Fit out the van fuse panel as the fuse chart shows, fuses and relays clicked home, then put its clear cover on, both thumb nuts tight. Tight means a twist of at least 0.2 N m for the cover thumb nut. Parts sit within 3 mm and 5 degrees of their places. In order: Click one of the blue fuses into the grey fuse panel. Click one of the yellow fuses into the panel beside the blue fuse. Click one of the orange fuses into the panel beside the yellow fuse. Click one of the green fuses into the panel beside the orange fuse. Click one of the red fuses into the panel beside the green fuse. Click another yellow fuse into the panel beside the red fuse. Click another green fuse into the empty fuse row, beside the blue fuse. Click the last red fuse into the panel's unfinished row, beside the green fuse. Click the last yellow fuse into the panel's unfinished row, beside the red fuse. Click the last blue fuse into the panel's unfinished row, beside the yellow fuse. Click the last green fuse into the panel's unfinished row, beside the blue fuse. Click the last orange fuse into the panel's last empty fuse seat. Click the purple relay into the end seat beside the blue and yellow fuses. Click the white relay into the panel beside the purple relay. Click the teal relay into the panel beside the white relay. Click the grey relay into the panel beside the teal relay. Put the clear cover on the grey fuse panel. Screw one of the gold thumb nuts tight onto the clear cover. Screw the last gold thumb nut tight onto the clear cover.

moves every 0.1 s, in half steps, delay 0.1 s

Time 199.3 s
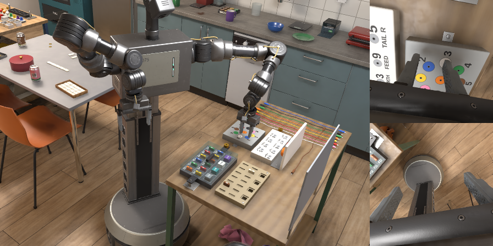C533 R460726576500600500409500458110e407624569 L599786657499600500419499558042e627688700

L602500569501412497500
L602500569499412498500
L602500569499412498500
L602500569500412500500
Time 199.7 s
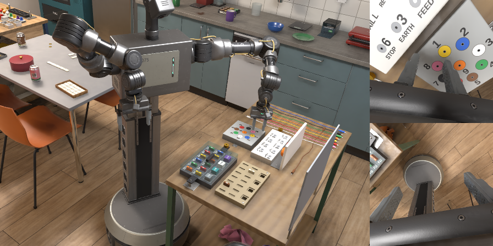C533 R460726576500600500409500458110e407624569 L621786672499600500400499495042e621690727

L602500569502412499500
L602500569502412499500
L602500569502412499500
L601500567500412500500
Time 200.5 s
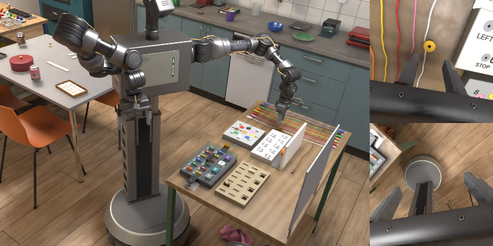C533 R460726576500600500409500458110e407624569 L654790696500600500444500417042e618690734

L504504500
hold
L498500501500500500500
hold
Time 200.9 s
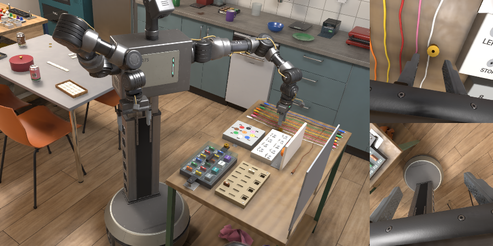C533 R460726576500600500409500458110e407624569 L654790696500600500443500418042e618690734

L500506500
L502530495500502500500
L503554489
L504560491500502500500
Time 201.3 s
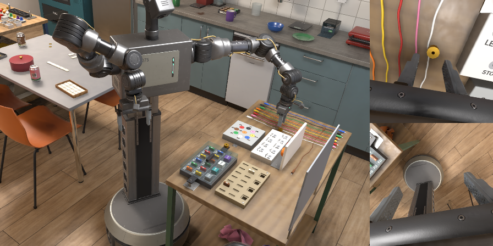C533 R460726576500600500409500458110e407624569 L655795695500600500443500418042e620691731

L503548496
L500528500
hold
hold
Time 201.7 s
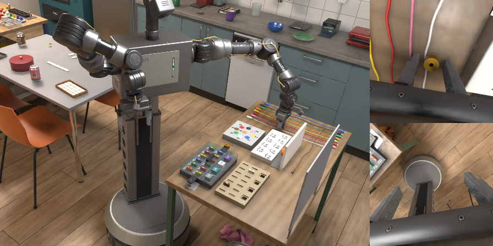C533 R460726576500600500409500458110e407624569 L655802694500600500442500418042e621692726

hold
hold
L502500499500500500460
L500500500500500500460
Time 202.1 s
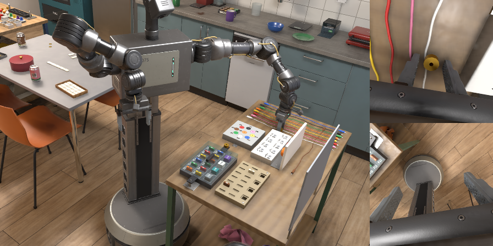C533 R460726576500600500409500458110e407624569 L655802694500600500442500418042e621692726

L500498500500500500460
L498498501500500500471
hold
hold
L500484500
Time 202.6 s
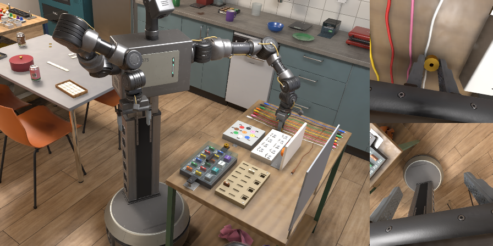C533 R460726576500600500409500458110e407624569 L655802694500600500442500418024e621692727

L500456500
L495426494
L484404486
L465408469
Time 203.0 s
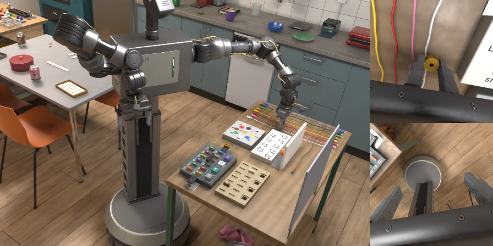C533 R460726576500600500409500458110e407624569 L655793694500600500442500418024e619690733

L443428448
L425458431
L413480421
L412494418
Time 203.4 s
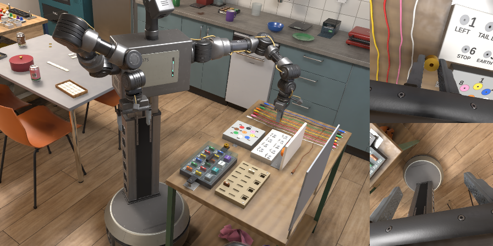C533 R460726576500600500409500458110e407624569 L644780683500600500442500418024e619689733

L410498419
L411500420
L410500419
L412500418
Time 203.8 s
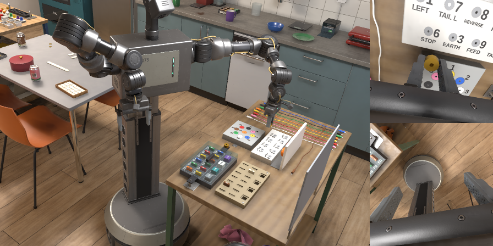C533 R460726576500600500409500458110e407624569 L627780668500600500442500418024e623689721

L410500419
L410500419e518496398
L411498420e512494390
L411498420e506498382
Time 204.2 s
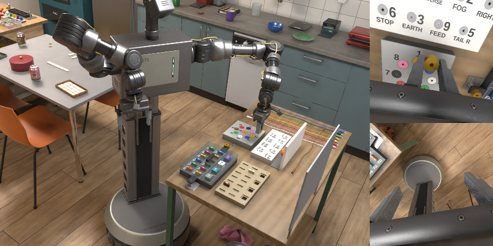C533 R460726576500600500409500458110e407624569 L612780654500600500442500418024e626689708

L411498420e498500377
L410500419e490494370
L412498418e481486365
L412500418e472486365
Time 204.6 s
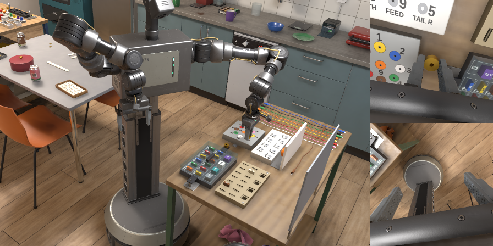C533 R460726576500600500409500458110e407624569 L595780638500600500442500418024e627688684

L412500420
L409498421
L409498421e441484375
L411498420e434478379
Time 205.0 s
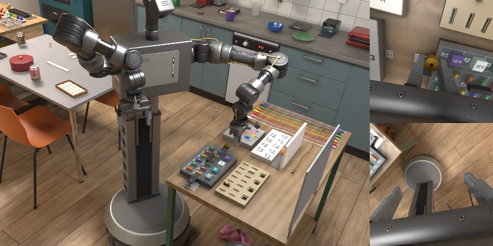C533 R460726576500600500409500458110e407624569 L576780620500600500442500418024e617686652

L412498418e430484388
L410498419e430500401
L410500419e424504407
L413500421e421502415
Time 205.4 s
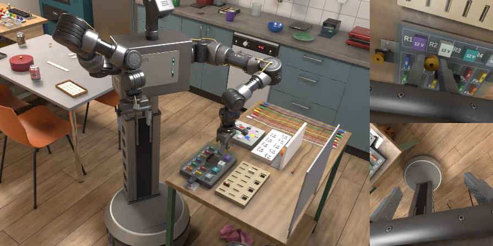C533 R460726576500600500409500458110e407624569 L559780604500600500442500418024e603685631

L412498420
L411498420
L411500420
L411504420
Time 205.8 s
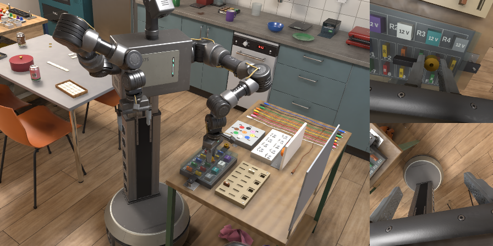C533 R460726576500600500409500458110e407624569 L542780589500600500442500418024e586686616

L413510421
L423520432
L443532448
L466534470
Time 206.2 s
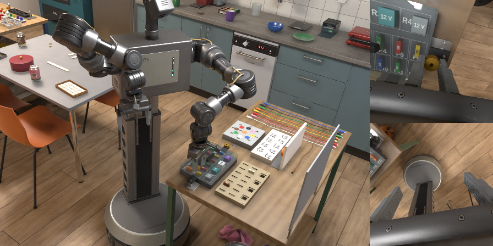C533 R460726576500600500409500458110e407624569 L528782576500600501442500418024e572688608

L488522486
hold
hold
hold
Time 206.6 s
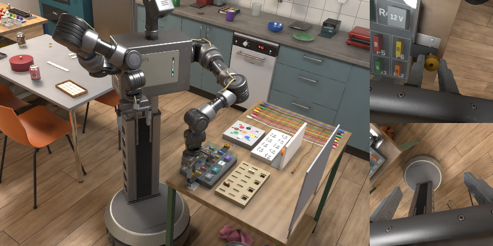C533 R460726576500600500409500458110e407624569 L524786571500600500442500418024e567692606

hold
hold
L499512503500498500500
L498524505500496500500
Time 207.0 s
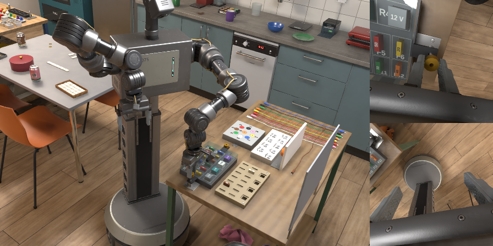C533 R460726576500600500409500458110e407624569 L524786571500600500442500418024e567692606

L498528505
L500522500
L500516500
L498510501500506500500
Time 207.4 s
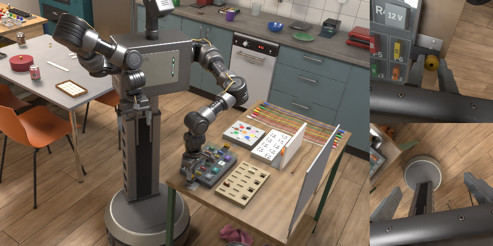C533 R460726576500600500409500458110e407624569 L524791572500600500444500417024e566696606

L498504501500542500500e494486497
L500502500500584500500
L501500502500612500500
L501500502500616500500
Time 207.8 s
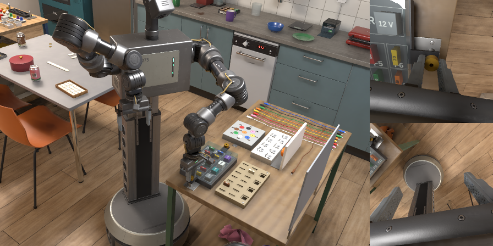C533 R460726576500600500409500458110e407624569 L523792572500600500419500441023e564692605

L500500500500616500500
L500500500500616500500e483468493
L500500500500618500500
L500500500500618500500
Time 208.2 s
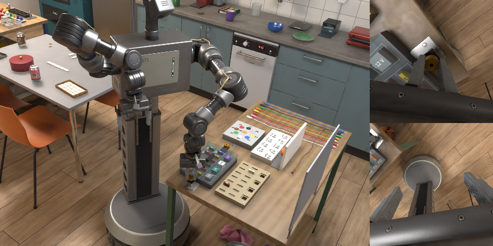C533 R460726576500600500409500458110e407624569 L524792572500600500401500515023e561686604

L500500500500616500500
L500500500500618500500e489482497
L498500501500616500500e497498499
L498500501500616500500e500504500
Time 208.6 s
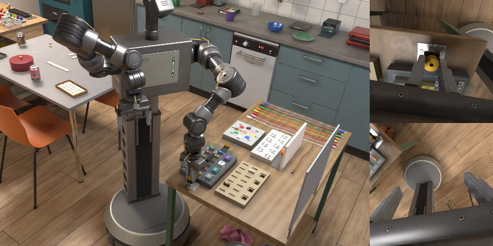C533 R460726576500600500409500458110e407624569 L524792572500600500440500580023e559683603

L498500501500616500500e500502500
L498500501500618500500e502498499
L498500501500618500500e497498499
L498500501500616500500
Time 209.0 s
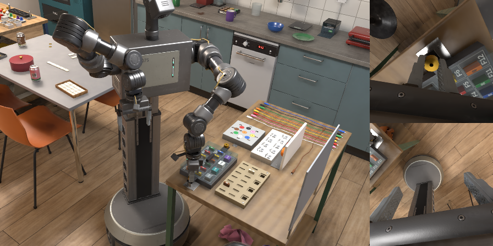C533 R460726576500600500409500458110e407624569 L524792572500600500513500599023e559683603

L498500501500616500500
L499500503500608500500
L499500503500574500500
hold
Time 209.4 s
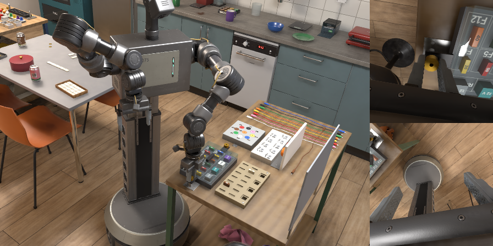C533 R460726576500600500409500458110e407624569 L524792572500600500571500570023e556680603

hold
hold
L499502503501500502511
hold
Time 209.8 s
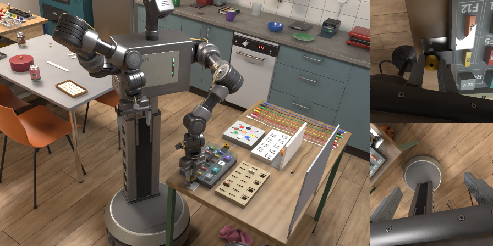C533 R460726576500600500409500458110e407624569 L524792572500600500581500559023e555679603

hold
L500500500
L500498500500492500500
L500498500500454500500
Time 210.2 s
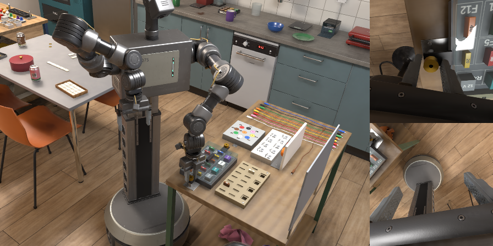C533 R460726576500600500409500458110e407624569 L523793572500600501581500559034e556679603

L500498500500412500500
L500498500500384500500
L502496499500378500500
L500496500500378500500
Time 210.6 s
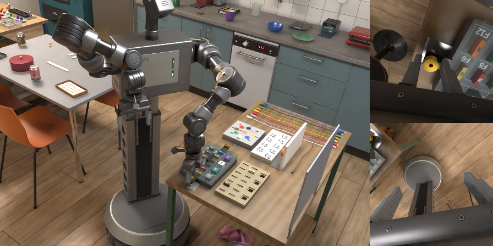C533 R460726576500600500409500458110e407624569 L523792572500600500527500596034e560684604

L500496500500378500500
L500498500502378499500
L500500500502376499500
L500500500500378500500
